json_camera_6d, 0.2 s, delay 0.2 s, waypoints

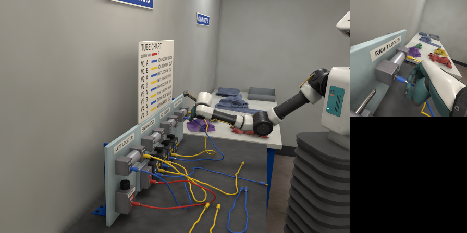R 84 19 1742, -41 77 49, 28 -41 87, 0, tips 16 36 107, 19 52 108, 6 43 69, -10 41 61, -22 40 56. Base. Camera 1510, 3 -96 -26
{"arm": {"position": [0.084, 0.019, 1.742], "rotation": [-0.869, -0.492, 0.049, 0.279, -0.406, 0.870], "gripper": 0.000, "thumb": [0.016, 0.036, 0.107], "index": [0.019, 0.052, 0.108], "middle": [0.006, 0.043, 0.069], "ring": [-0.010, 0.041, 0.061], "little": [-0.022, 0.040, 0.056]}, "base": [0.000, 0.000, 0.000]}

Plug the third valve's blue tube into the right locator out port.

{"arm": {"position": [0.072, 0.018, 1.748], "rotation": [-0.866, -0.496, 0.056, 0.289, -0.406, 0.867], "gripper": 0.000, "thumb": [0.018, 0.042, 0.104], "index": [0.020, 0.045, 0.105], "middle": [0.006, 0.044, 0.070], "ring": [-0.010, 0.041, 0.062], "little": [-0.021, 0.040, 0.056]}, "base": [0.000, 0.000, 0.000]}
